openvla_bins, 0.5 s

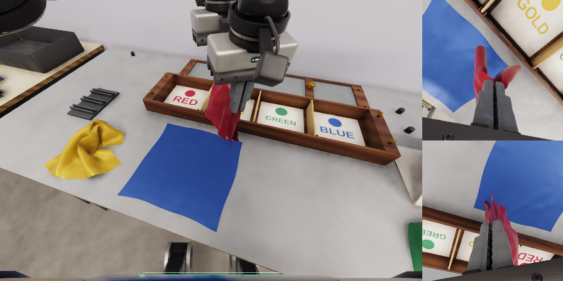R 51 -68 316, -3 53 85, -97 20 -16, 3. L 24 -147 379, 2 69 72, 97 -20 16, 2. Base. Head 0 52. Camera 412, 0 -61 -79

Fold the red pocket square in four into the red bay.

128 128 128 128 128 128 2 128 128 128 128 128 128 2 129 128 129 128 128
